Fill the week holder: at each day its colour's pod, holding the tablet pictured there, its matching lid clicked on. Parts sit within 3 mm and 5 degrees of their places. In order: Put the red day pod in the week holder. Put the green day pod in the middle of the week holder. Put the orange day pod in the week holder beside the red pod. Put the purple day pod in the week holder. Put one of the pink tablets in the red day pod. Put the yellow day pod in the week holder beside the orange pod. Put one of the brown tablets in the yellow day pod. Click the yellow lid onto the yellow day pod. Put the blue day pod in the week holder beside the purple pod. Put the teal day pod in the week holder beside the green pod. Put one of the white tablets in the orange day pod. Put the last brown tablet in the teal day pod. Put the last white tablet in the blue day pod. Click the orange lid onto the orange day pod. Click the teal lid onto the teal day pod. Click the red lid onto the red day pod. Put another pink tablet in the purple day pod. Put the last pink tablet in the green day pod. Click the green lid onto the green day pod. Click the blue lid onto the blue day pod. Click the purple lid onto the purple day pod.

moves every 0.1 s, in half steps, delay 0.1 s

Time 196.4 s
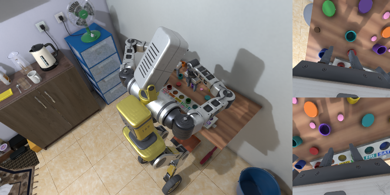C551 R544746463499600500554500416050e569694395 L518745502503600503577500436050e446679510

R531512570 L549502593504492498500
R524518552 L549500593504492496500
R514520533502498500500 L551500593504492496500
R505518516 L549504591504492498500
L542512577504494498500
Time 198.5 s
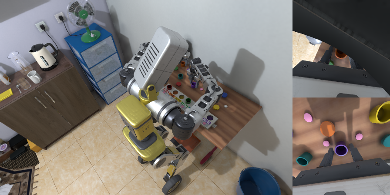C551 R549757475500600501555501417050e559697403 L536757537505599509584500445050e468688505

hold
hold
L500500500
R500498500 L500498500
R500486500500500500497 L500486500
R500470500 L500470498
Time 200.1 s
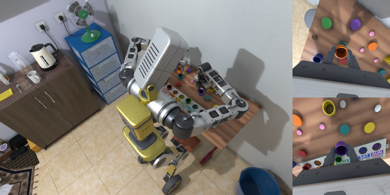C551 R556741437500600501555500417037e582693370 L524741497506599509584500445037e451677510

R519502396 L468500396
R519504398 L468502396
R519508398 L469506398e526496496
R519514402 L469512402
R515528425 L476528424
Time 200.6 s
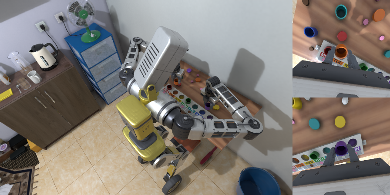C551 R561742409500600501555500417037e585693341 L515743469506599509583500445037e456677509

R508542449 L484542449
R504536476 L492536475
R503524492 L497524490
R500512498 L500512498
R500504500
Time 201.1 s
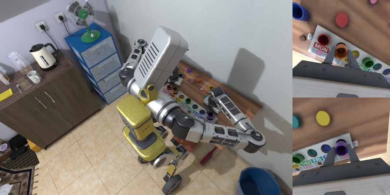C551 R563750402500600500555500417037e583695333 L513750462505600508584500445037e461681508

hold
hold
R502508502 L500508502
R502516502 L500514502
R500518502 L500518502
R500518500 L500518500
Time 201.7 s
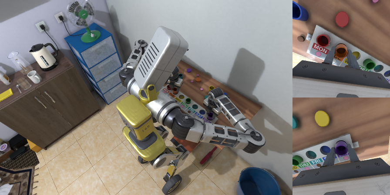C551 R563753403500600500555500417037e583696333 L513753462505600508584500445037e461683508

R500518500 L500518500
R500516500 L502516500
R500510500 L500510500
hold
hold
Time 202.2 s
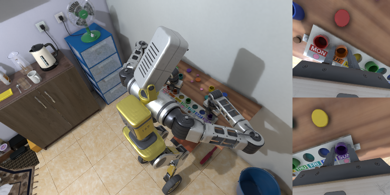C551 R563756402500600500555500417037e583698333 L513756462506599508584500445037e461684508

R500502500500500500513 L500502500500500500513
hold
hold
hold
R500492500 L500492500
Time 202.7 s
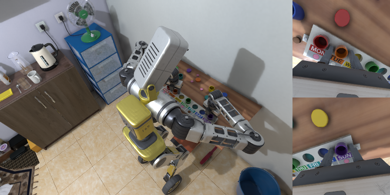C551 R563756402500600500555500417050e583698333 L513756462506599508584500445050e461685508

R500482500 L500480500
R500466500 L506466506498504500500
R500450498 L519454513498508502500
R506436496 L538456527496508502500
R513426489 L559472544496510502500
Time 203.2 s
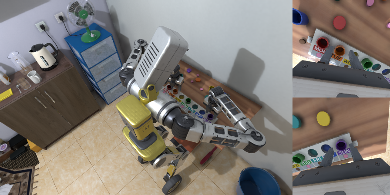C551 R563747402500600500555500417050e583695333 L516748464505600507581500442050e460681508

R522438478 L572488553496510504500
R532468470 L578496556496510504500e535494489
R532490470 L578500556496510502500e541498487
R523496480 L576502557496510502500e541500485
R511500489 L568508551498510502500e545506483
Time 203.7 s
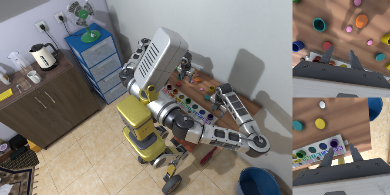C551 R570736396500600500555500417050e583689326 L536745479502600502576500435050e468679506

R504502496 L557516542498510502500
L540518529498508502500
L519518515498506500500
L506514506
hold
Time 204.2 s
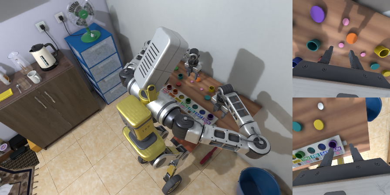C551 R571737395500600500555500417050e582689324 L547750487500600499570499429050e478682502

hold
hold
L500524500500500500483
L500546500
L500548500
L500536500
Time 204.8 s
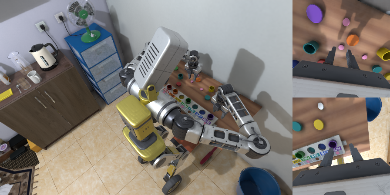C551 R571737395500600500555500417050e582689324 L547756487500600500570499429033e478686501

L500524500
L500512500
L500504500
L500502500
hold
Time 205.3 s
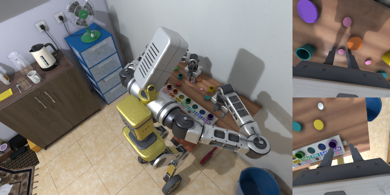C551 R571737395500600500555500417050e582689324 L547761487500600500570500429033e479688501

hold
L500500500500500500483
hold
hold
hold
R500500502 L500496500500500500497
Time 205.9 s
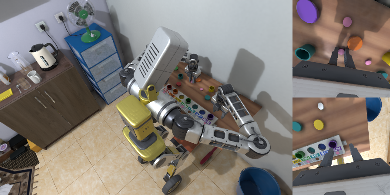C551 R571737395500600500555500417050e582689324 L547761487500600500570500429019e479688501

R501502514 L500486500
R504504530 L500474500
R506506554 L494456498
R507508574 L484440495
R509508590500502500500 L459440489
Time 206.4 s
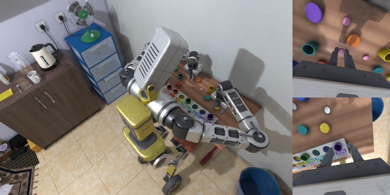C551 R572738406500600500555500417050e585691336 L546751487500600500570500429019e476683502

R511510599 L436452481
R512512605 L420474476
R512514605502502498500 L412492472500500502500
R512516605 L408500473
R512518605502502500500 L408502473e427492515
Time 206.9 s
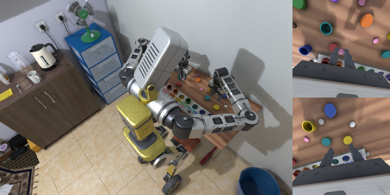C551 R575742434500600500554500416050e584693363 L524745480500600500570500429019e459679509

R512520605502502500500 L410506472
R511522601 L414512474
R510524585500502498500 L430524479
R509524568 L453532485
R507524542502502500500 L475530492
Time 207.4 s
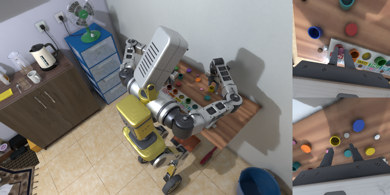C551 R578748459500600499552499415050e574693387 L504749474500600500570500429019e443681510

R503518520 L492522497
R503510508 L500512498
hold
hold
hold
R500520500 L500500500500500500504
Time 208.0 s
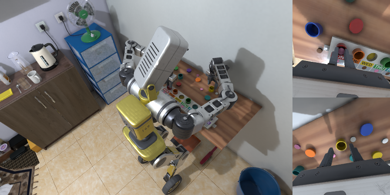C551 R578750462500600500552500414050e572694390 L503752474500600500570500429019e443682510

R500536500
R500536500
R500524500
R498512500
hold
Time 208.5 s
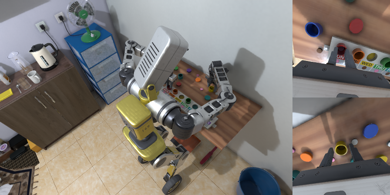C551 R578757462500600500552500414050e571697390 L503752474500600500570500429023e443682510

hold
hold
R500500500500500500484 L500500500500500500510
hold
hold
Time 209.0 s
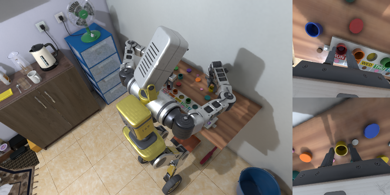C551 R578757462500600500552500414037e571697390 L503752474500600500570500429033e443682510

hold
R500492500 L500496500
R500478500 L500490500500502500500
R496458498 L494482502500510500500
R486436495 L486474505500522500500
R459434491 L476474508500530500500
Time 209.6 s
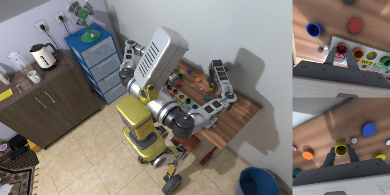C551 R577751461500600500552500414037e573693389 L502750474500600500566500425033e440680510

R427450483 L465480513500532500500
R404472479 L457488517500534500500
R396488477 L455494519500534500500
R392500476 L455502517500534500500
R392502476 L453508517500534500500
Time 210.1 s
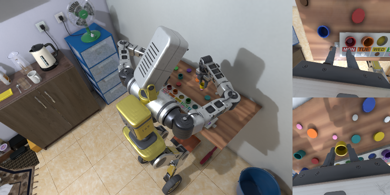C551 R554741457500600500552500414037e574692388 L492746478500600500540500408033e425680508

R392504478 L459512515500534500500
R392508478 L471516512500532502500
R406518481 L482518507500526502500
R433534485 L492514505500516500500
R459540491 L498508500500510500500
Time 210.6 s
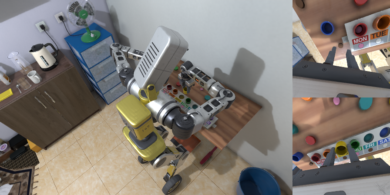C551 R527744451500600500552500414037e569697393 L484749482500600500513500401033e417681505

R482532497 L500504500
R494520500
R500508500
hold
hold
